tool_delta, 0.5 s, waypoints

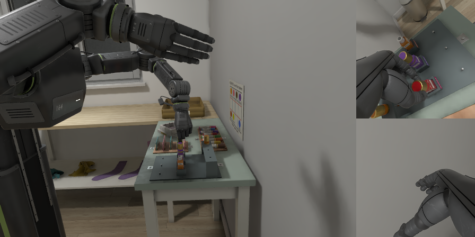R 28 -37 453, 74 20 64, 58 29 -76, 81, tips 13 -10 103, 18 89 104, 3 90 105, -11 90 102, -24 88 86. L -10 315 825, -2 95 30, -9 -30 95, 8, tips 12 -25 104, 15 -53 105, 5 -38 53, -8 -34 48, -18 -34 43. Base. Camera 398, -2 27 96, 100 6 0

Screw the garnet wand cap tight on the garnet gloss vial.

R500500500500500500500 L501499502502456650492t503485496i501515495m500500500r499499499l500499499 B500500500
